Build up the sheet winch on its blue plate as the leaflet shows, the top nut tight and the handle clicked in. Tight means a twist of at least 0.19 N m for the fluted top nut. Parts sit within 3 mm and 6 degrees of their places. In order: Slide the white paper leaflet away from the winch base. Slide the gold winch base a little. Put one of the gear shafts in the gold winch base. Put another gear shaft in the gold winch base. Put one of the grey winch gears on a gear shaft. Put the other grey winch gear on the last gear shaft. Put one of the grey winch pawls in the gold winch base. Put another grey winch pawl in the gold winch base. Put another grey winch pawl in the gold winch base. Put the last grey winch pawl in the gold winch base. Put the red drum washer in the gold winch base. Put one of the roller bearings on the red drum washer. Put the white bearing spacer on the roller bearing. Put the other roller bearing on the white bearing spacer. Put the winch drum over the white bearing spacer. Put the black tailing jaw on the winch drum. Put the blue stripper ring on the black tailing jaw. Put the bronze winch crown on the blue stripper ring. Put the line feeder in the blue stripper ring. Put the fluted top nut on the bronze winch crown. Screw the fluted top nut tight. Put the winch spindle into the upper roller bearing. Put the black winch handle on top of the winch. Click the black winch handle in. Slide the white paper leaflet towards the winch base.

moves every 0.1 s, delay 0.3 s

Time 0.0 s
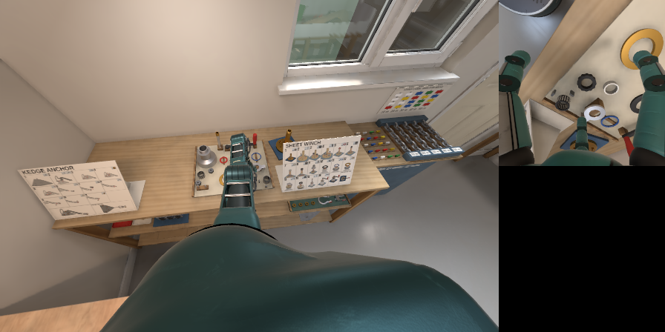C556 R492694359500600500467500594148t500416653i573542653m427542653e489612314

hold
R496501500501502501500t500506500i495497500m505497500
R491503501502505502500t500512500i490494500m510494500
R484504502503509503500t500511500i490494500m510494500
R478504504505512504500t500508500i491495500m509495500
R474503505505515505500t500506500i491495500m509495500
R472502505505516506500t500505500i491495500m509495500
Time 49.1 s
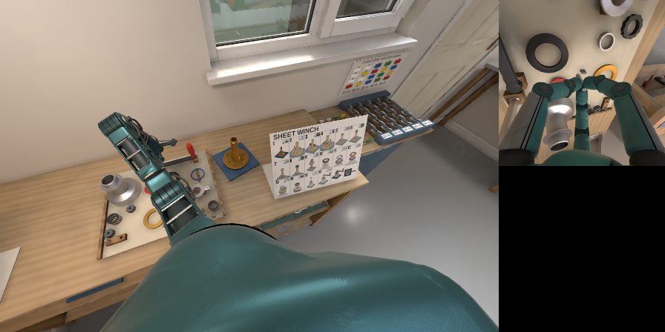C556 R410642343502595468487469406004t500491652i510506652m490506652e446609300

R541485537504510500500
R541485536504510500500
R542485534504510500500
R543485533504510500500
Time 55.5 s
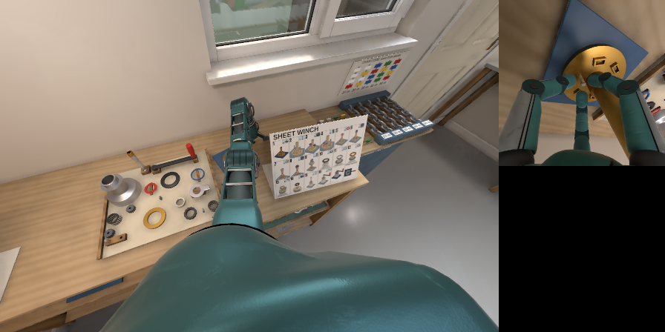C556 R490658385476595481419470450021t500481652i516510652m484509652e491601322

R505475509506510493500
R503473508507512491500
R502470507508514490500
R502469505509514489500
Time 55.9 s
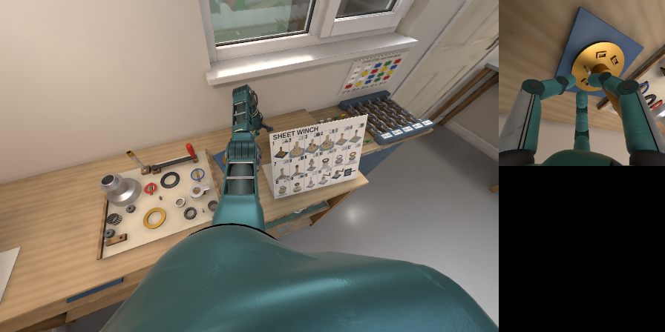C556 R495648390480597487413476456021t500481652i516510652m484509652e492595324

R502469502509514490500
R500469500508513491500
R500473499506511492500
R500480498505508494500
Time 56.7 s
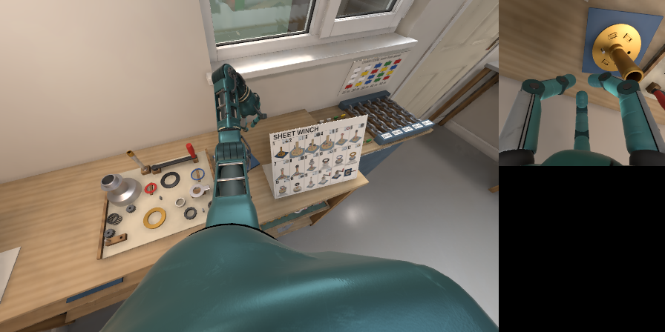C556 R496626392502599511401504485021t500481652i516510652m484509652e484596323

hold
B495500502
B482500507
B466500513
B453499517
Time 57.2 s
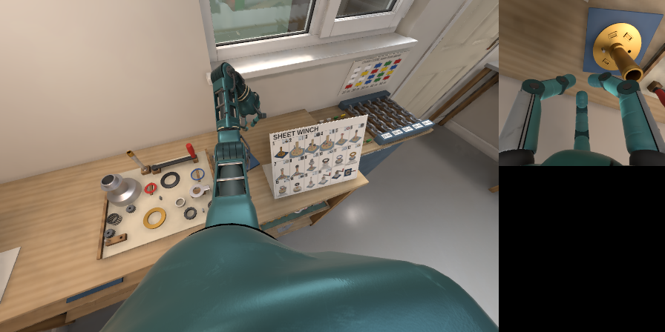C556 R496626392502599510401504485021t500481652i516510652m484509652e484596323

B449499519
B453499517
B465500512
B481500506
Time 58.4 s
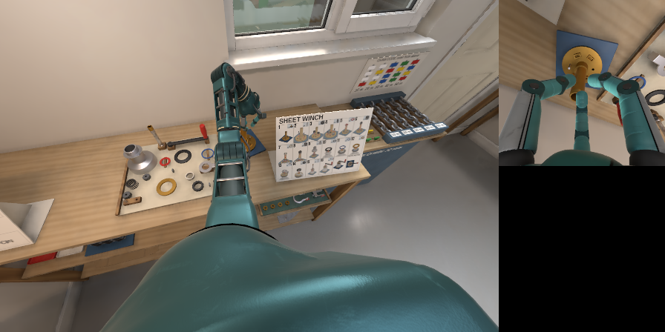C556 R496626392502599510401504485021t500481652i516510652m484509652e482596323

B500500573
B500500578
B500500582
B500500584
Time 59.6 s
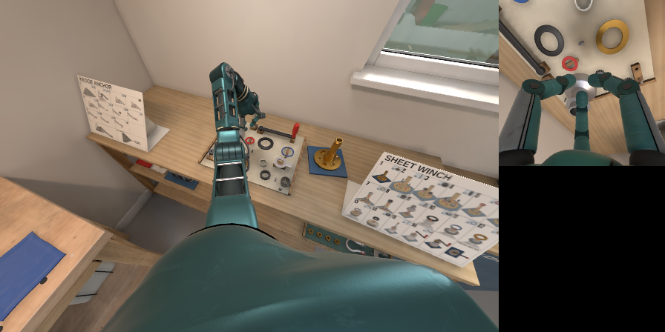C556 R496626392502599510401504485021t500481652i516510652m484509652e481596323

B500500550
R501500500 B500500541
R502500500 B500500531
B500500521
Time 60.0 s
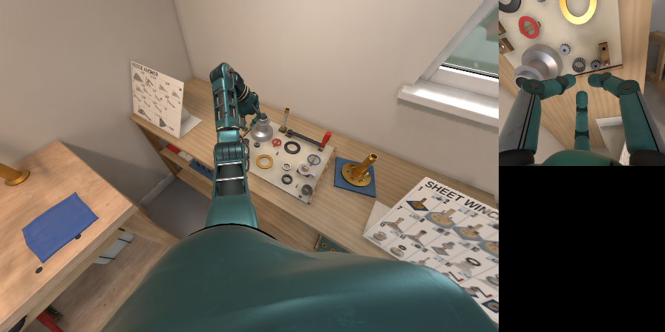C556 R496626392503599510401504485021t500481652i516510652m484509652e482596323

B500500510
R501500500
hold
hold
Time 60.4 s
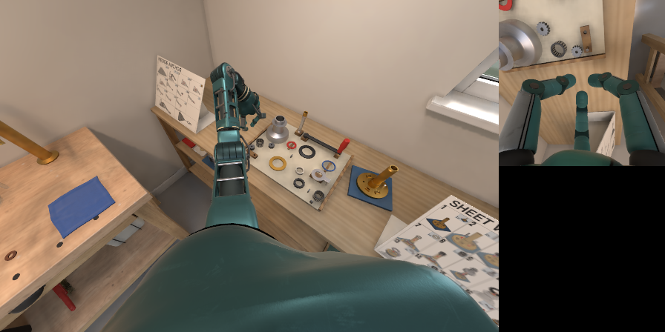C556 R496626392503599510401504485021t500481652i516510652m484509652e484596323

hold
hold
R500508499502502499500t500498500i502501500m497501500
R500517499504505497500
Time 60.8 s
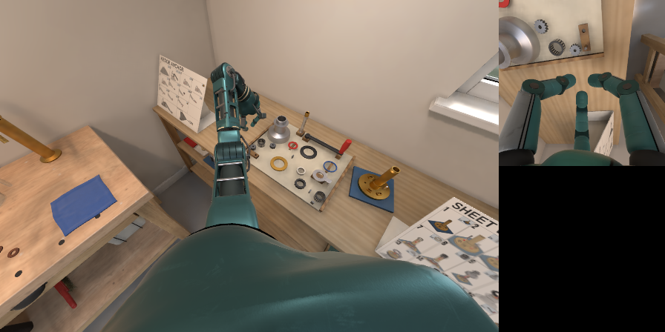C556 R496626392502599510401504485021t500481652i516510652m484509652e484596323

R500529498507508496500
R500536497509510494500
R501542496510511493500
R502542496511511493500
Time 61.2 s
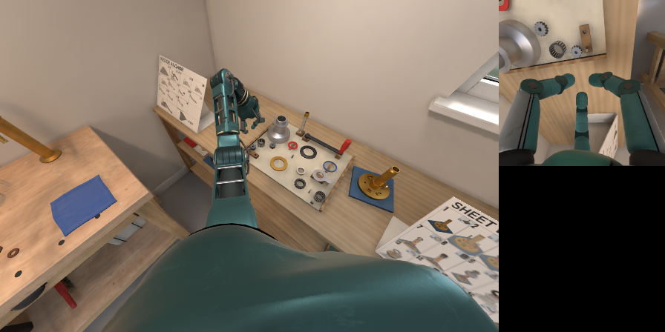C556 R496632392506599516401508491025t500479652i518510652m482510652e483601321

R502539496510510494500
R502533496508508495500
R501526497505505497500
R501520498503503499500
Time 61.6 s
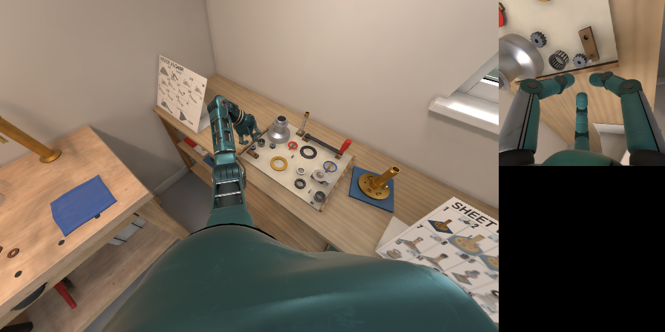C556 R498649391519594528402517508026t500479652i518511652m482511652e481613313

R500511499
R500504500
hold
hold
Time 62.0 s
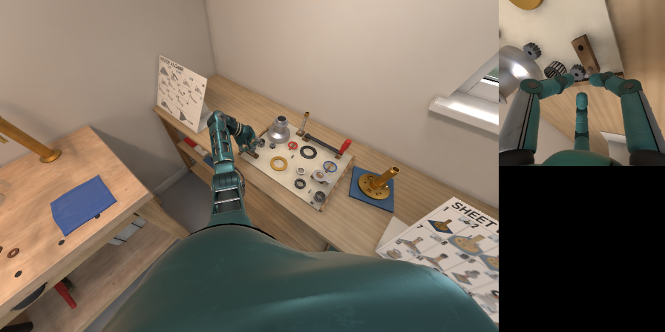C556 R498658390523592531403519515026t500479652i518511652m482511652e480617310

R500506500500500499500
R501513500
R500517500
R500515500
R500509500
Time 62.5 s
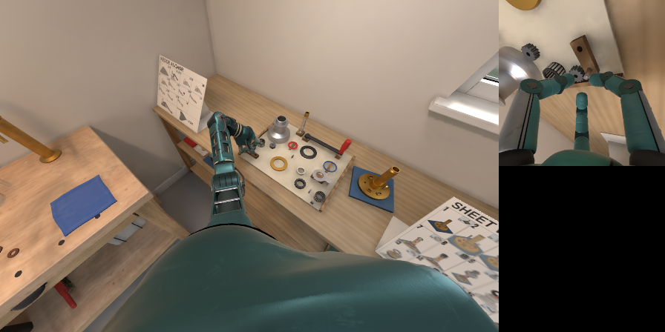C556 R498659390523592531403520514026t500479652i518511652m482511652e480617310

hold
hold
hold
Rt500505500i496498500m504498500
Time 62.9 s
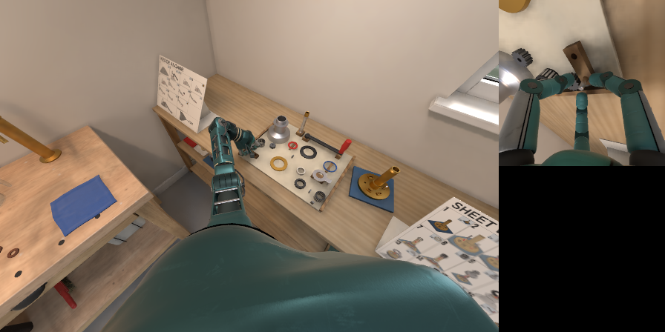C556 R498664390524592531403520514026t500479652i518511652m482511652e480617310

hold
Rt500505500i496497500m504498500
Rt500505500i495497500m504498500
Rt500505500m504498500
Rt500505500i495497500m504498500
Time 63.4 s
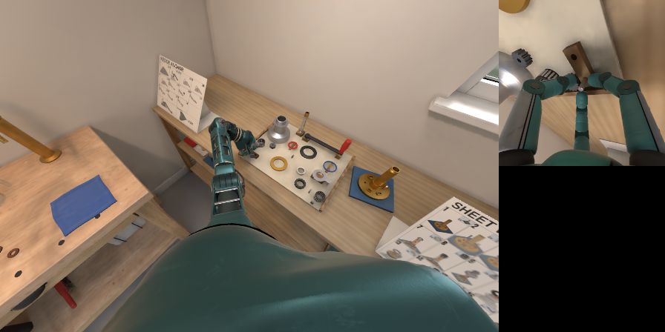C556 R498664390524592531403520514018t500483652i515509653m485509652e480617310

Rt500505500i495497500m504498500
Rt500505500i495497500m504498500
Rt500502499i497498498m503498498
Rt500504497i494496495m506496496
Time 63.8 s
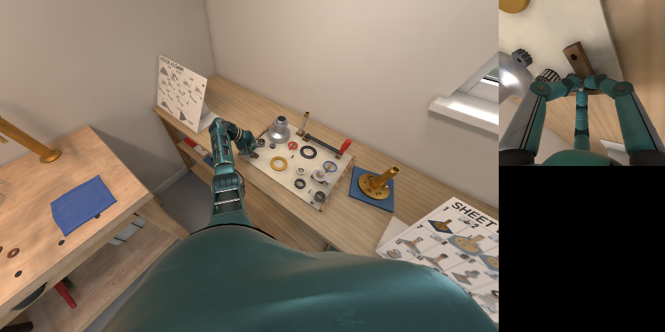C556 R498664390524592531403520514008t500489653i511506653m488507653e480617310

hold
Ri495497497m505497497
Rt500503499i496498498m504498498
Rt500502499m503498498
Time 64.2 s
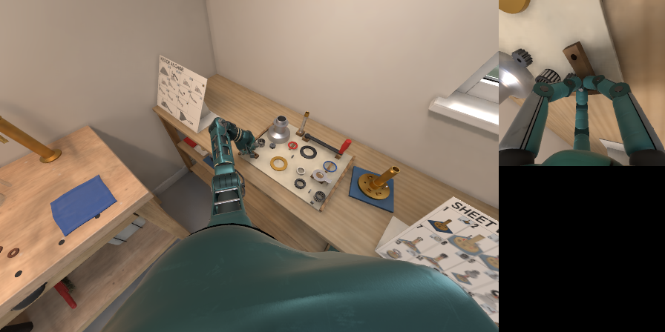C556 R498664390524592531403520514005t500490652i509505652m490506652e480617310

hold
R501495500
R503487499500501500500
R511481495500503501500
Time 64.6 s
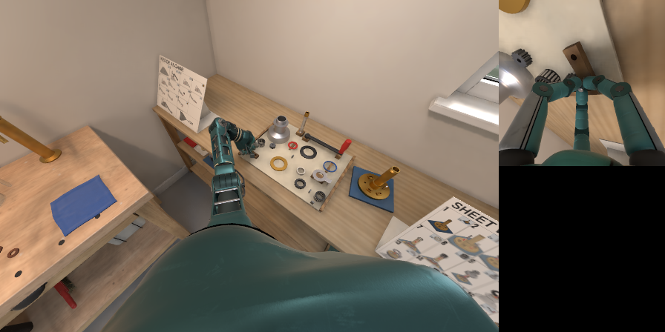C556 R498664390524592531403520514005t500490652i509505652m489506652e480617310

R521480490500505501500
R532483484499507502500
R541485480499510502500i497499499
R548487477499511502500
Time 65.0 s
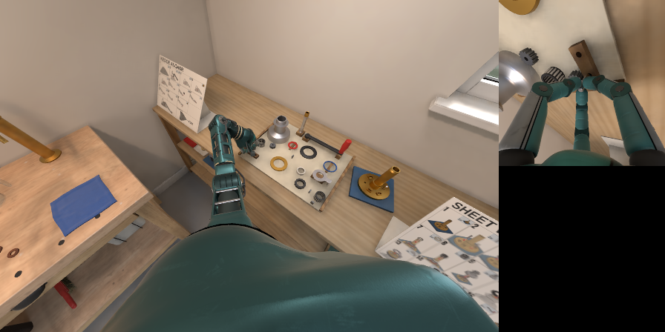C556 R501659389524592531403519517005t500490652i509505652m489506652e483618309

R550488477499512502500t500503498m504497498
R550490477498512502500m503497498
R550491478498512502500
R548492478498511501500m503497498
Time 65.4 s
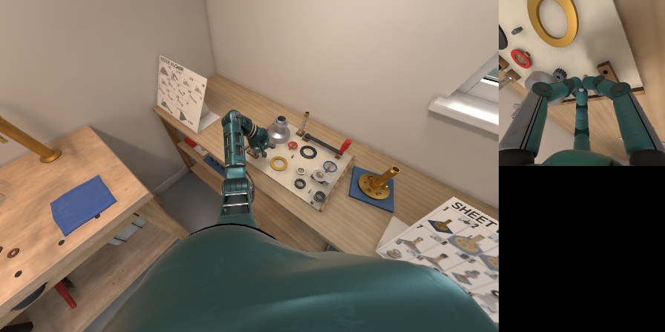C556 R518653380525593527406517530005t500490652i509505652m489506652e491622307

R546493479498511501500
R538495481498509501500
R528495486499507500500
R517497491499505500500
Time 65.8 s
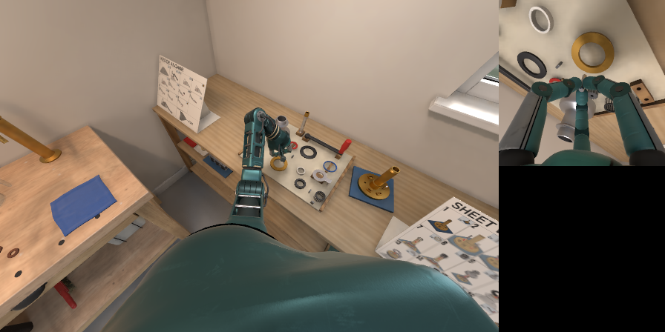C556 R539649371526594520412515544005t500490652i509505652m489506652e502622306

hold
R501500499
hold
hold
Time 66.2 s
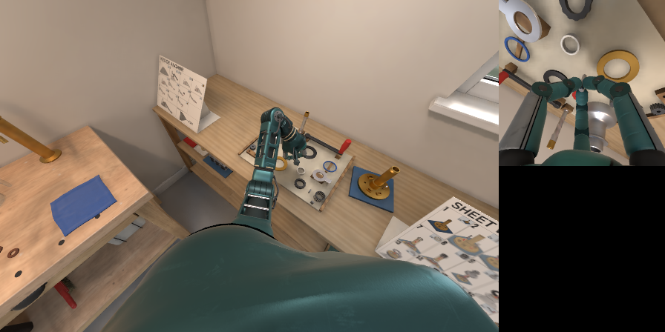C556 R549648365527595516416515552005t500490652i509505652m489506652e506621306

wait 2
B500500501
B503500497
B512500485
B526499467
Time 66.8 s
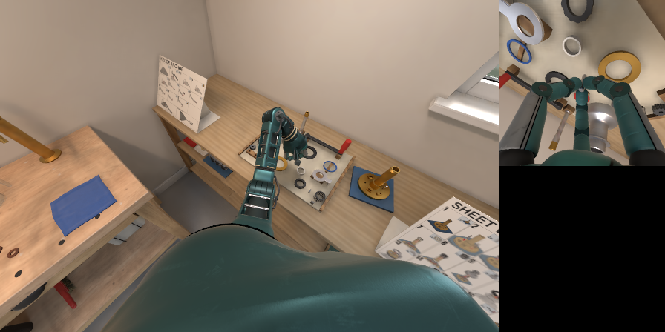C556 R549648365527595516416515552005t500490652i509505652m489506652e506621306

R501501502 B538498450
B548497438
R501502503m503497498 B554497431
Rm503497498 B555497430
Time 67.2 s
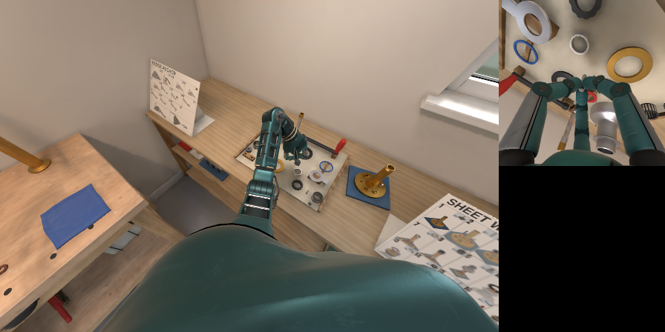C556 R549647366527595517416515552005t500490652i509505652m489506652e506621307

Rm503497498 B552497432
Rm503497498 B545497440
Rm503497498 B536498454
Rm503497498 B523499471
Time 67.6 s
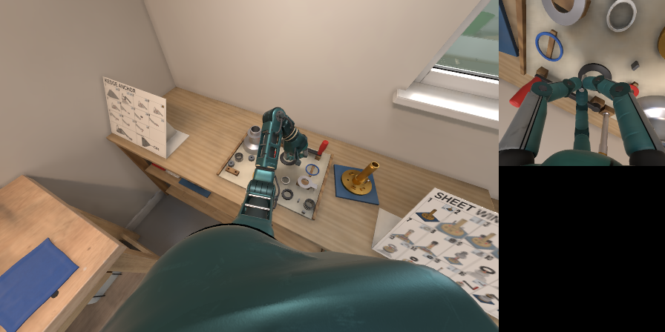C556 R550648365527595516416515552005t500490652i509505652m489506652e507621305

Rm503497499 B510499487
R499498497m503497499 B501500486
Rm503496498 B499500471
Rm503496498 B499500454
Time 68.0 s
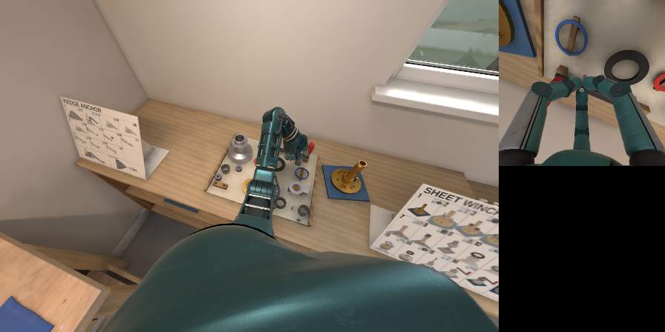C556 R550648365527595516416515552005t500490652i509505652m489506652e506621304

R502501501m503496498 B500500449
Rm503496498 B500500457
Rm503496498 B500500475
R498499499m503496498
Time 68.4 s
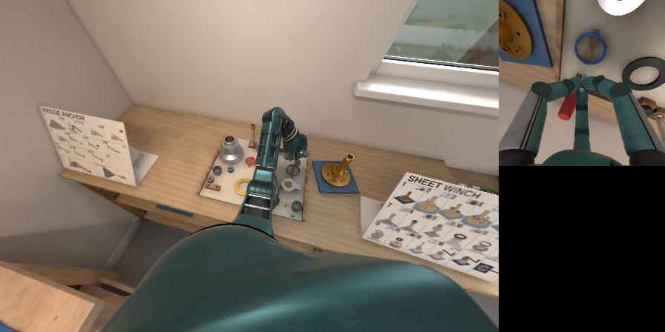C556 R549648365527595516416515552005t500490652i509505652m490506652e506621306

R497499500m503496498
Rm503496498
Rm503496498
Rm503496498
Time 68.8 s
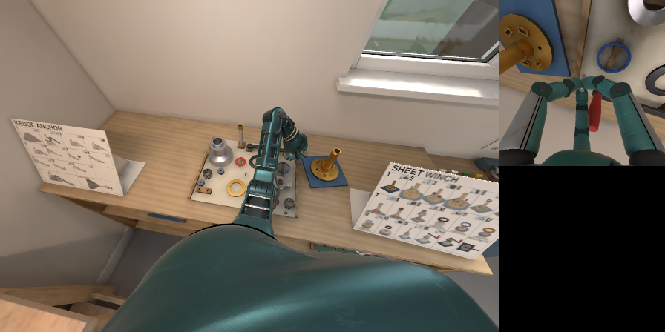C556 R549648365527595516416515552005t500490652i509505652m490506652e506621306

Rm503496498
R500499499i498499499m503496498
Rm503496498
Rm503496498
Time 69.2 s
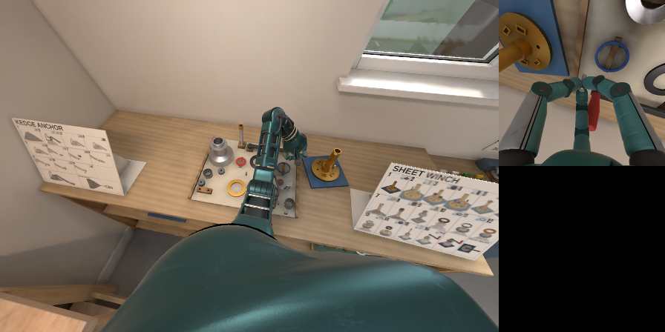C556 R549648365527595516416515552005t500490652i509505652m490506652e506621306

Rm503496498
R503500500500501500500m503496498
R513501498499503500500m503496498
R525501496499506501500m503496498
R539502495499508502500m503496498
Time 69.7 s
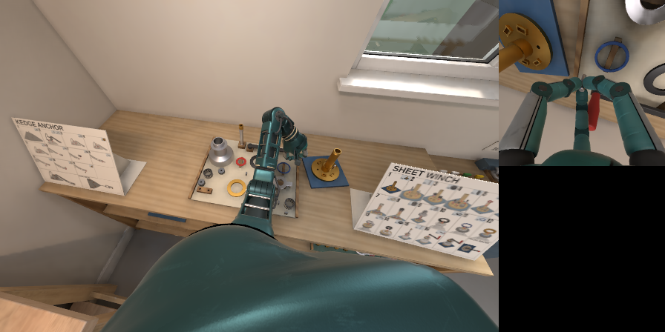C556 R549648365527595516416515552005t500490652i509505652m490506652e506621306

R547503494499510502500m503496498
R548503492499510502500m503496498
R542504492499509501500i497498498m504496497
R533509495t500503499m504495497
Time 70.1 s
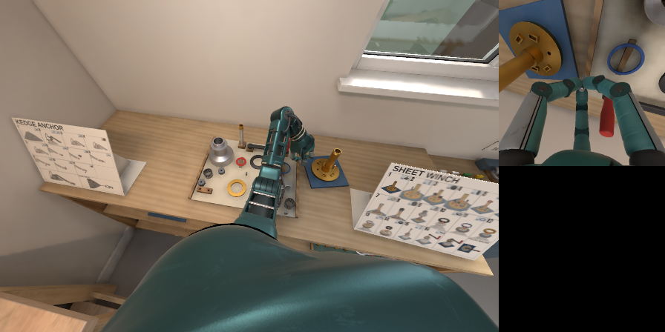C556 R561648364526596512421514560005t500490652i509505652m490506652e515616308

R524514499500502500500i496498498m504495497
R516517500t500504498m504495497
R510514501m504495497
R504509500t500503499i498498499m503496498
